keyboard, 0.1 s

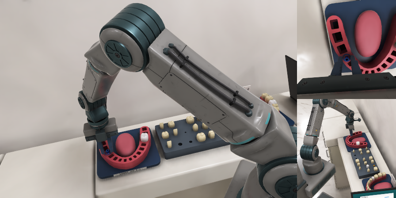R -220 562 598, 0 100 0, 98 0 19, 21. Base. Camera 627, -6 52 85, 99 11 0

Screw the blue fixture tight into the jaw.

> q12
